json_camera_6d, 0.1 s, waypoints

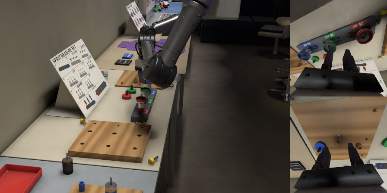R 11 -194 2151, -2 93 36, -4 36 -93, 50. L 2 -78 1727, -2 93 37, -64 27 -72, 29. Base. Camera 701, 2 -93 -36
{"right": {"position": [0.011, -0.194, 2.151], "rotation": [0.999, 0.034, -0.035, -0.045, 0.360, -0.932], "gripper": 0.050}, "left": {"position": [0.002, -0.078, 1.727], "rotation": [0.769, 0.252, -0.588, -0.639, 0.269, -0.721], "gripper": 0.029}, "base": [0.000, 0.000, 0.000]}

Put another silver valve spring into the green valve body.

{"right": {"position": [0.010, -0.190, 2.152], "rotation": [0.998, 0.042, -0.043, -0.055, 0.362, -0.930], "gripper": 0.035}, "left": {"position": [-0.008, -0.061, 1.669], "rotation": [0.783, 0.243, -0.572, -0.621, 0.270, -0.736], "gripper": 0.029}, "base": [0.000, 0.000, 0.000]}
